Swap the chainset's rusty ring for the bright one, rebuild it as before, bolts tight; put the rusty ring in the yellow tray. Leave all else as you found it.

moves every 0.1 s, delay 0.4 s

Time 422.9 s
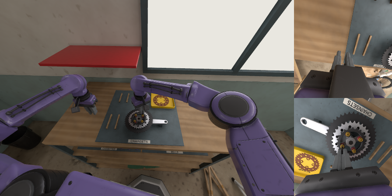C547 R491630341500600500414500449004e556559290 L419626336500600500600500491016e371579268 E513546

R498500500500488500500
R498497500500488500500
R499493500
R499490500
R499490500500495500500
R498494496500476500500e504506502
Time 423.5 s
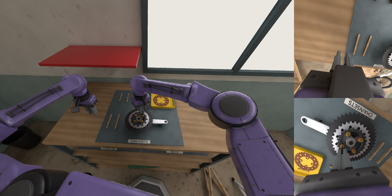C547 R491630340500600500418500443004e556560290 L419626335500600500600500491016e371579268 E513546

R497497493500454500500e507512504 L500500500
R497498491500438500500e509516505
R496498490500433500500e508516504
R495498489500432500500e507517504
R495498489500432500500e507517503
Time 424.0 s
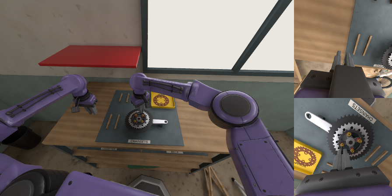C547 R490627340500600500431500428004e557560290 L419626335500600500600500491016e371579268 E513546

R495497488500432500500e506518503
R495497488500432500500e503518503
R495498488500432500500e501519503
R495498489500432500500e501519502
R495499489500432500500e499519502
